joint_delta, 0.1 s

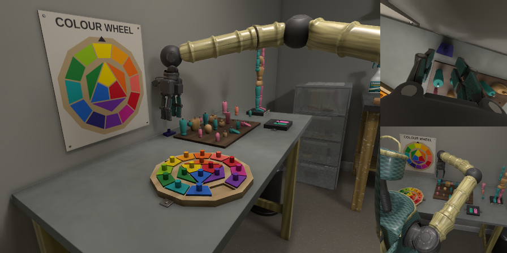R joints 106 9 71 72 -72 -76 40, 864 131 94, 8 3 -100, 34 -94 0, 50. Torso joints 511. Base. Camera 62 570 297, 80 -53 -27, -56 -83 -4

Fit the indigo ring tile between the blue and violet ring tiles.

R485499498500482508517500 B500500500
